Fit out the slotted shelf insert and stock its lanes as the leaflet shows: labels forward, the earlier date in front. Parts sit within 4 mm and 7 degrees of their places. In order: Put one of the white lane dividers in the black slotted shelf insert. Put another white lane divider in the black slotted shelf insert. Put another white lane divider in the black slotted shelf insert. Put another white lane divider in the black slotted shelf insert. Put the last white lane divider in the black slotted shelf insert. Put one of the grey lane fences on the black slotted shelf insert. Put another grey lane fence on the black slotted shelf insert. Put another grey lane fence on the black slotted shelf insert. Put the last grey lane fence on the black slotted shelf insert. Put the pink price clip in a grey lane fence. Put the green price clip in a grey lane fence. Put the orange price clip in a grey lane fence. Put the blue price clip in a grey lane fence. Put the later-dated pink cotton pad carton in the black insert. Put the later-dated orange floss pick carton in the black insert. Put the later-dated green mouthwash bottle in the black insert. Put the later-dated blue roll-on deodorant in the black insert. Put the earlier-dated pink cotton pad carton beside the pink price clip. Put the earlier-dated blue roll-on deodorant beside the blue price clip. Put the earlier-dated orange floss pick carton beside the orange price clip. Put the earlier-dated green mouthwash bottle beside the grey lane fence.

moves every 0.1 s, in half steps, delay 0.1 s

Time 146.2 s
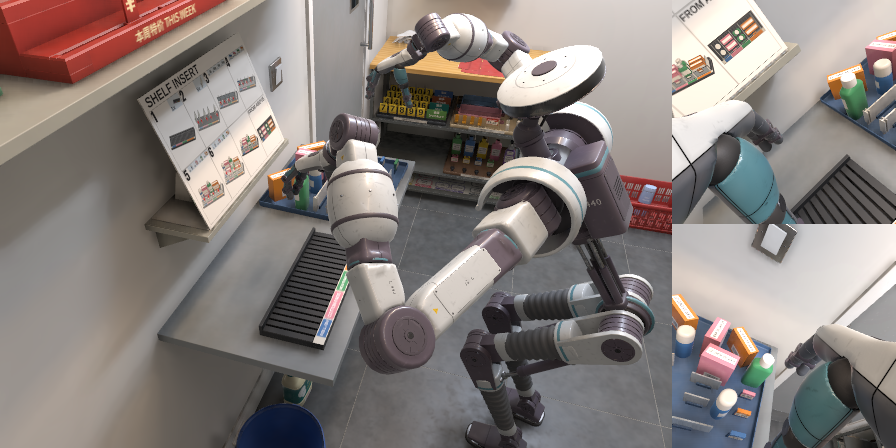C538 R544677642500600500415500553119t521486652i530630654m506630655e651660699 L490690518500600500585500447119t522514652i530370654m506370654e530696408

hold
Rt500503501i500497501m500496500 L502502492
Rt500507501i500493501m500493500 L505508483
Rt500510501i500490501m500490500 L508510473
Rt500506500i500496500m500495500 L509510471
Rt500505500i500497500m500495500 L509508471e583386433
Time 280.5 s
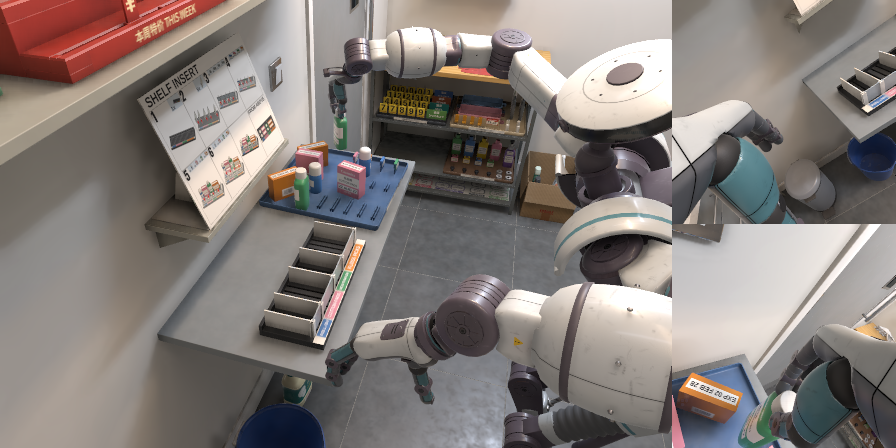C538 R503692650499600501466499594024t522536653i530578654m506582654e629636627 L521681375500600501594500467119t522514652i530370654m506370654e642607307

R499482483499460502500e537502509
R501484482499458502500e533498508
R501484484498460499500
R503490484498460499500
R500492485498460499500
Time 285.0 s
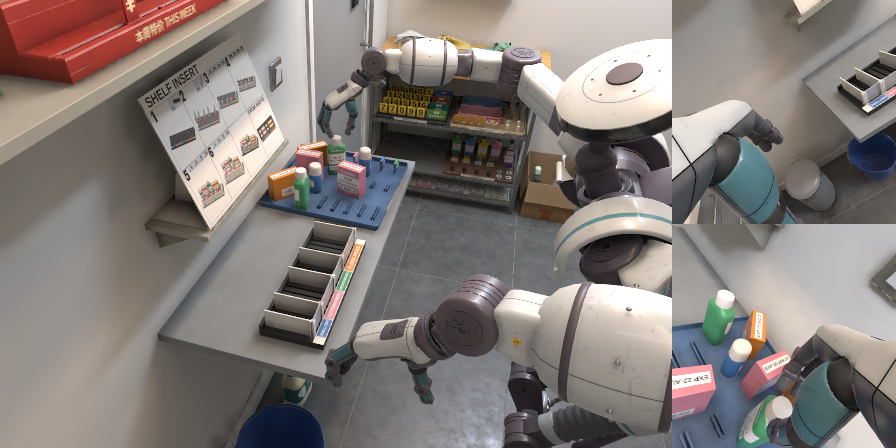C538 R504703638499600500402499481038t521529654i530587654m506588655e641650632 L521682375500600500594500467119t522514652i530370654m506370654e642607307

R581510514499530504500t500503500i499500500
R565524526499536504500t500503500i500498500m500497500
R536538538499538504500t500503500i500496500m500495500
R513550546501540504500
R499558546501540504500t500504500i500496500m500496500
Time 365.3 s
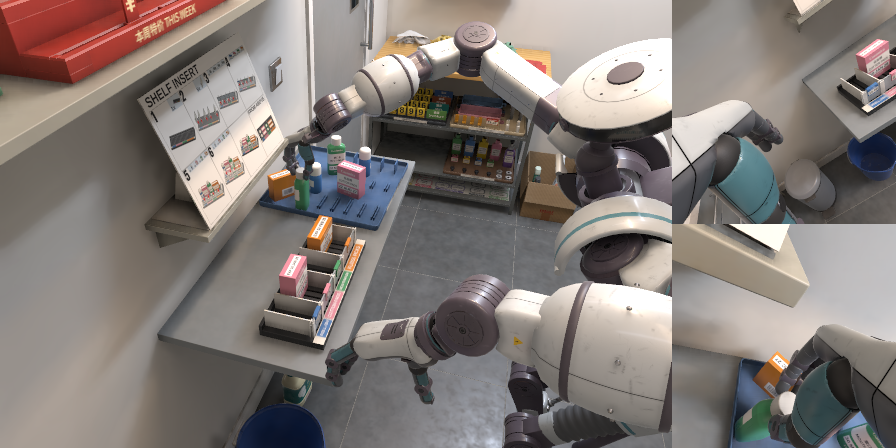C538 R473711585499600500426499567027t522533653i530579655m506581654e598627610 L521682375500600500594500467119t522514652i530370654m506370654e642606307

Rt501513497i500492497m500498499
Rt501518496i500490497m500497498
Rt501515496
R500488500t501516496i499489497m500494498
R502464501500498500500
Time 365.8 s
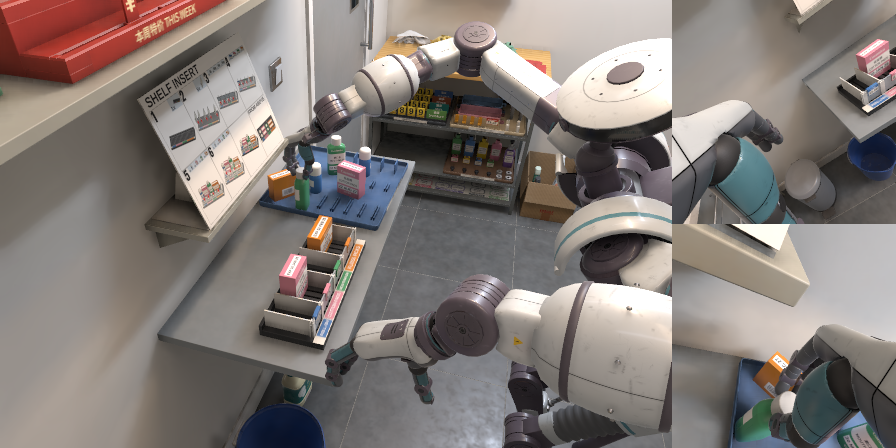C538 R473711585499600500426499567024t522535653i530578654m505581654e598627610 L521682375500600500594500467119t522514652i530370654m506370654e642606307

R510452503500490500500t502517496i499488497m501493498
R523460507500476500500t502520495i500487496
R533476508500464500500t502522493i500486495m501492497e555496531
R537484509500460500500
R538488507500458500500
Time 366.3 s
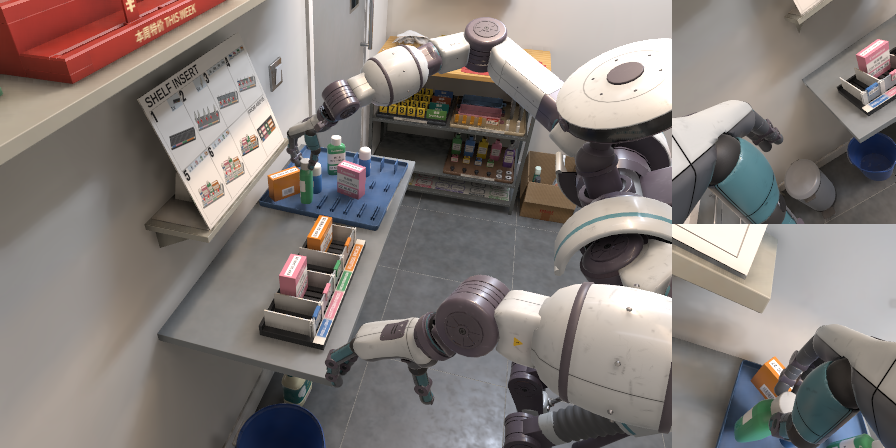C538 R478703586499600500415499553023t521535653i530577654m506581654e605626614 L521682375500600501594500467119t522514652i530370654m506370654e642606307

R538488507498458499500
R538486507498458499500
R538486507498460499500e555508525
R538486507498460501500e552508522
R536486511498460501500
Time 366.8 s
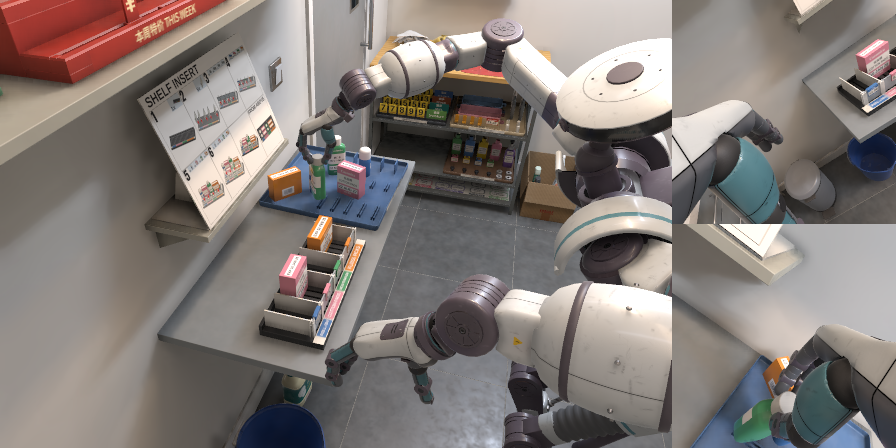C538 R487701588499600500402499520023t521536653i531577654m506581654e620628622 L521682375500600501594500467119t522514652i530370654m506370654e642607307

R538488513500458500500
R536488513500458500500
R533486514498458499500
R533486514498460499500
R533486516498460499500e530518511
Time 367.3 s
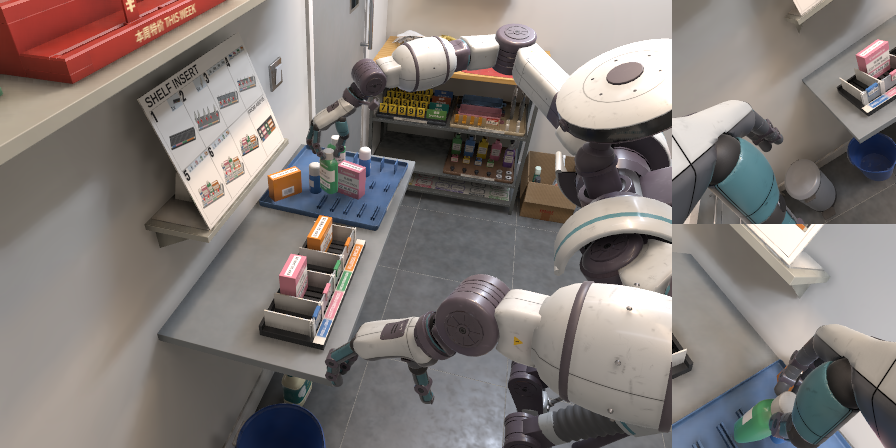C538 R496698591499600500401499485023t521536653i531577654m506581654e631633627 L521681375500600501594500467119t522514652i530370654m506370654e642607307

R533488516499460498500
R528496517499464498500
R519514512498474499500
R510522507498486499500
hold
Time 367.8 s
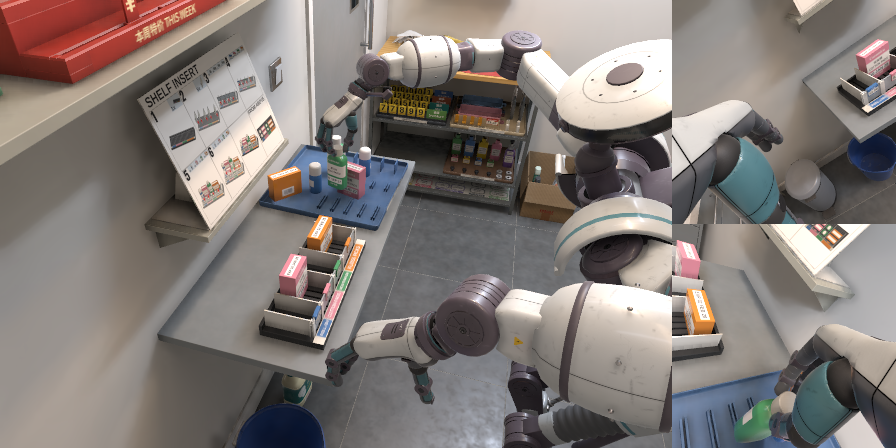C538 R503698595499600500410499457023t521536653i531577654m506581654e637638630 L521681375500600500594500467119t522514652i530370654m506370654e642607307

Rt503521494
hold
hold
R500476500
R497456495500496500500e495484496
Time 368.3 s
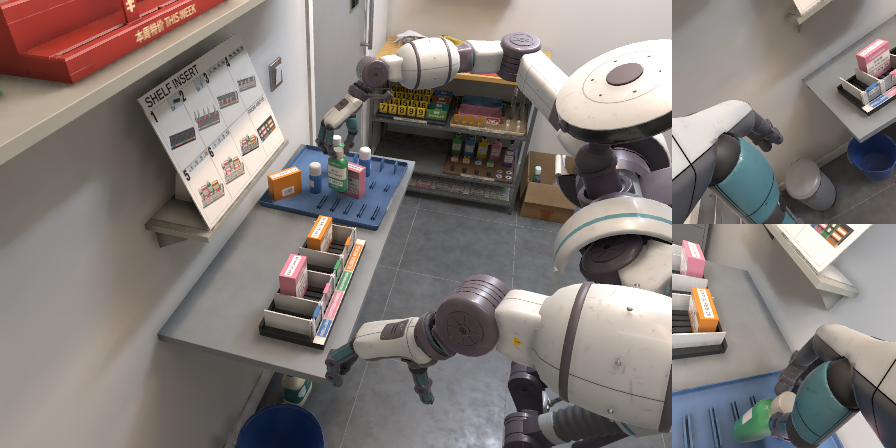C538 R503699595499600500410499456023t522535653i531577654m506581654e637640630 L521682375500600500594500467119t522514652i530370654m506370654e642607307

R494448473500484500500e483480493
R488462448500472500500e467486490
R484474435500464500500e455496489
R482478434500460500500e452494486
R485478433500460500500
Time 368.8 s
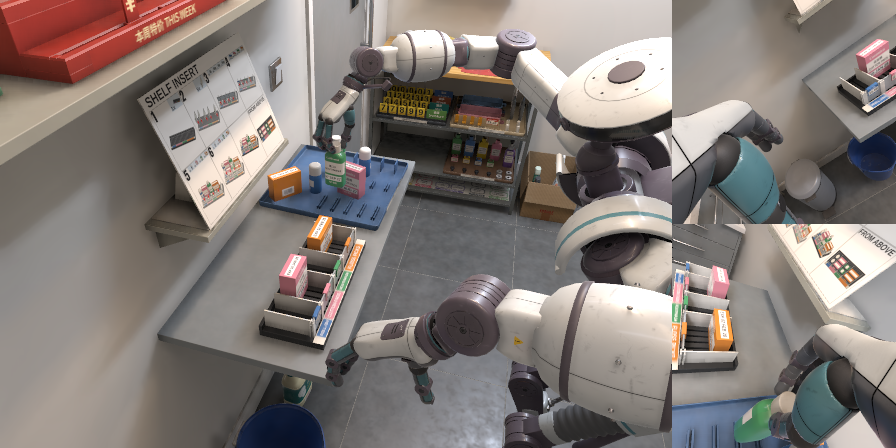C538 R501689585499600500420499439023t522535653i531577654m506581654e631637628 L521682375500600500594500467119t522514652i530370654m506370654e642606307

R485476431500462500500
R486474429500462500500
R488478429500460500500e442498478
R486480429500460500500e443492474
R486478429500462500500e440490471
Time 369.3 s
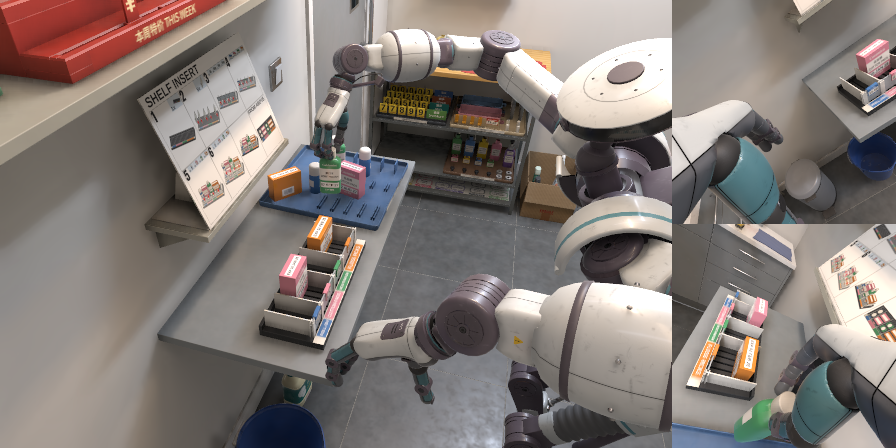C538 R498684568498600500446499416023t522535653i531577654m506581654e618636624 L521681375500600500594500467119t522514652i530370654m506370654e642606307

R487482431501462498500e438494469
R487478431498462499500e440496469
R487484433500460500500e435502466
R487486433500460500500e436502464
R487492433501462498500e435502459
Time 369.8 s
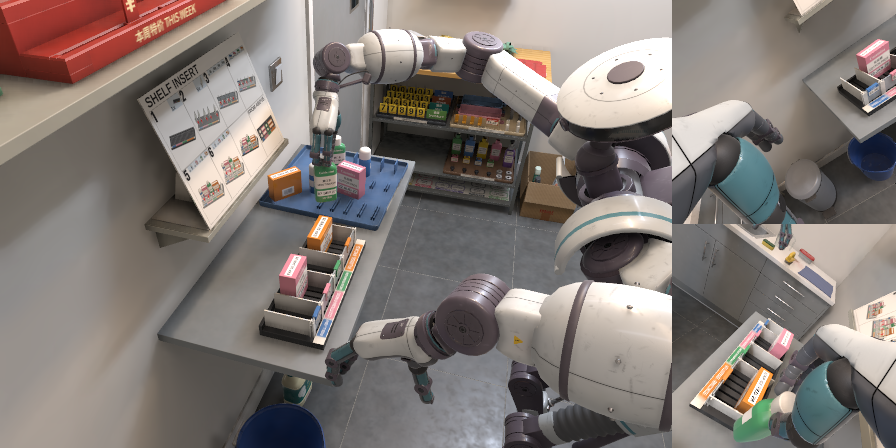C538 R494679550498600500477499403023t522535653i531577654m506581654e603635616 L521681375500600500594500467119t522514652i530370654m506370654e642606307

R485490433500462500500e436494456
R487496433500462500500e437498454
R487494433500462500500e439500452
R488498436501462498500e437502447
R486498435500460500500e439504446
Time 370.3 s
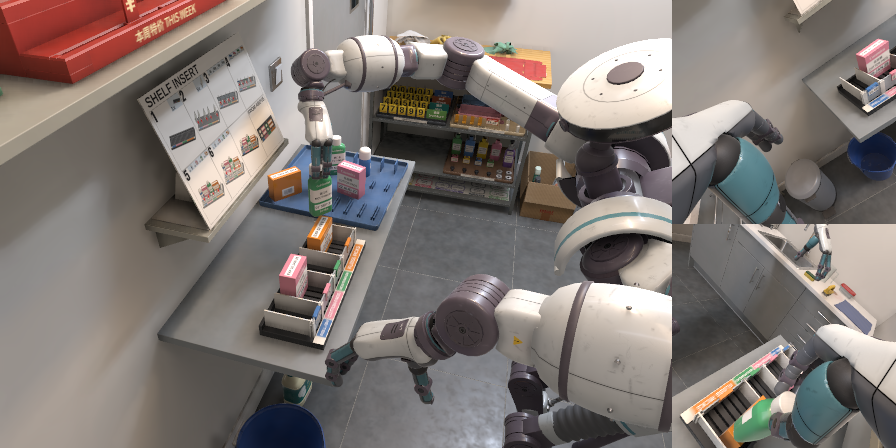C538 R491678534499600499510499401023t522535653i531577654m506581654e588635605 L521681375500600500594500467119t522514652i530370654m506370654e642606307

R484502435500460500500e438504442
R484498435500462500500e438500437
R484502437501462498500e442502435
R484500437500462500500e443504433
R484498437502460501500e443502426
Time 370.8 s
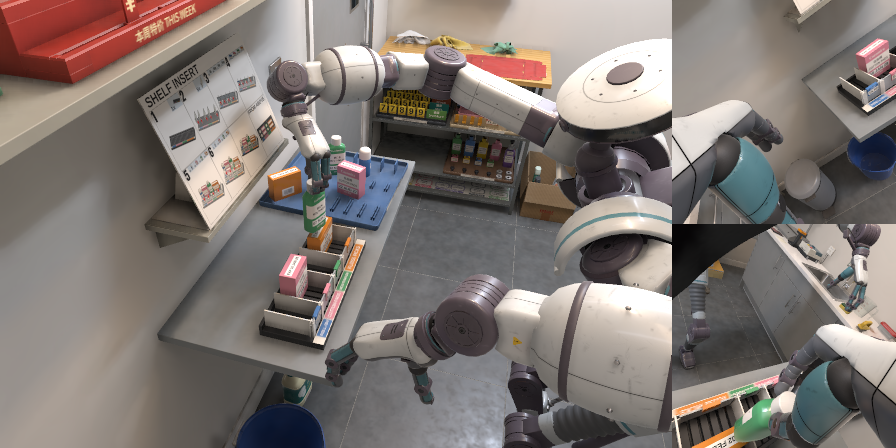C538 R488679518499600498543499410023t522535653i531577654m506581654e573636590 L521682375500600500594500467119t522514652i530370654m506370654e642606307

R485510439502462501500e447504427
R485532445500468500500e456514439
R488550457500474500500e466522454
R492562477500484500500e480532475
R497552491e488524490
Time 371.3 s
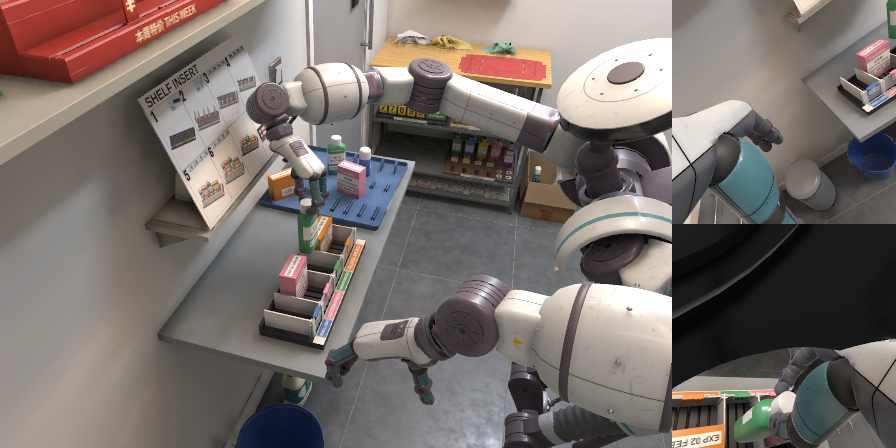C538 R485686504500600498567499426023t522535653i531577654m506581654e561639574 L521682375500600500594500467119t522514652i530370654m506370654e642606307

R500528500e498512501
R502508499502500501500e500504500
hold
hold
hold
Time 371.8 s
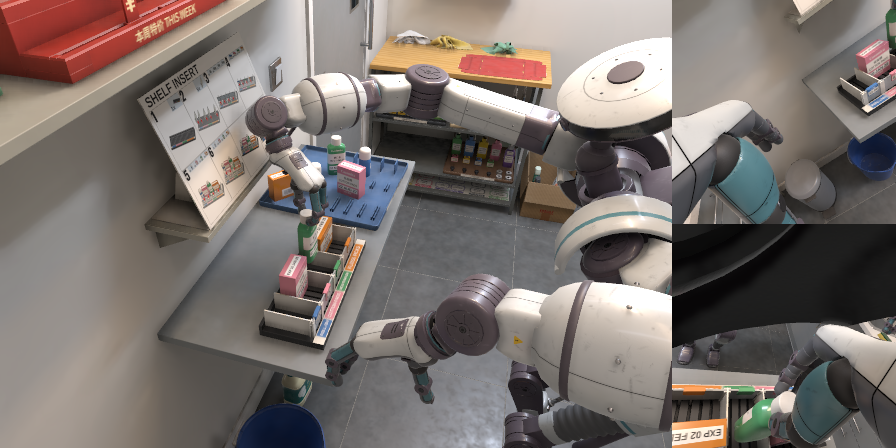C538 R484691504499600499568500426023t522535653i531577654m506581654e560642572 L521681375500600500594500467119t522514652i530370654m506370654e642606307

R500522500500498500500
R502544501
R502564499e497530503
R500560500499500502500e500524506
R500548500
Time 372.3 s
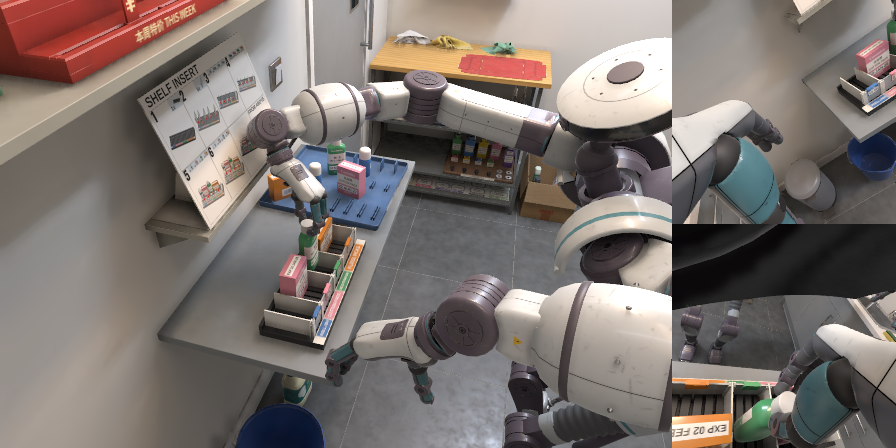C538 R484701503499600499568500427023t522535653i531577654m506581654e559647573 L521682375500600500594500467119t522514652i530370654m506370654e642606307

R500534500t503517495i499490497m500493497
R500516500t501506499i500497499m500498499
R500508500t500499500i500501500m500501500
hold
Rt500499500m500501500
Ri500501500m500501500
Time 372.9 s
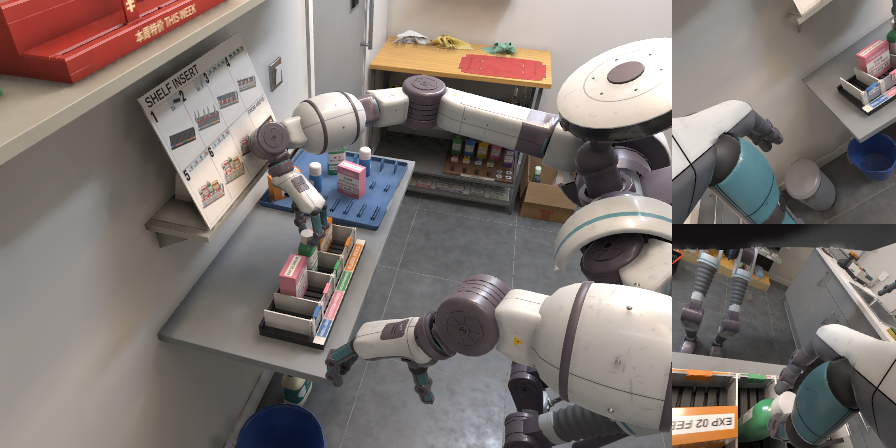C538 R484707503499600499568500427027t522534653i531579654m505582654e559650574 L521681375500600500594500467119t522514652i530370654m506370654e642606307

Rt500498500i500503500m500503500
Rt499494500i500509500m500506500
Rt499495500i500507500m500504500
Rt500498500i499505500
R500488500
R500468500
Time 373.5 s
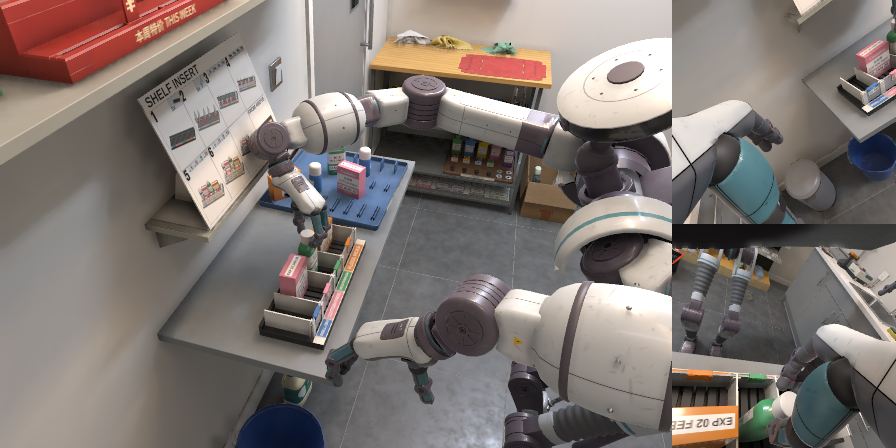C538 R484707503499600499568500427039t521528653i530587654m505588654e559651574 L521682375500600500594500467119t522514652i530370654m506370654e642606307

R508452502500504500500e506474508
R523450507500510500500e522466530
R545462518500518500500t500499500
R570480530500530500500
R582496539500538500500i500501500
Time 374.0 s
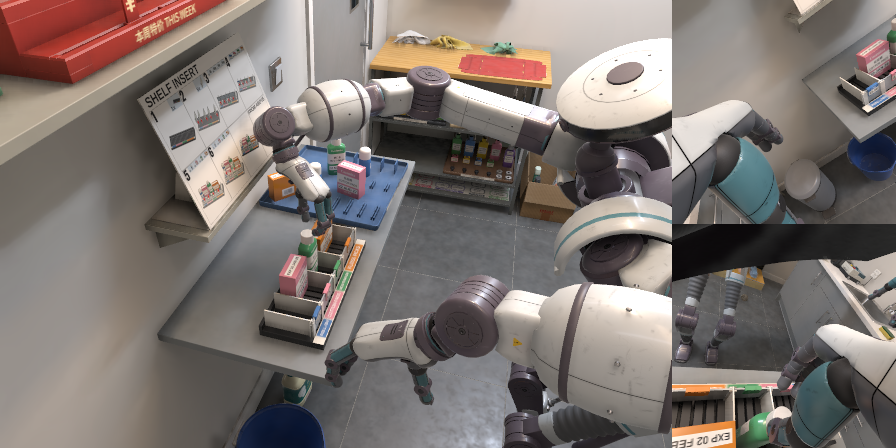C538 R488698505498600499564501423038t522529653i530587654m505588654e563645579 L521682375500600501594500467119t522514652i530370654m506370654e642606307

R583502544498540499500e592492605
R570502546496540499500e589494592
R551502551496540499500e581496577
R531504555499540498500t500499500m500501500e575500564
R517506562499540498500e567500554
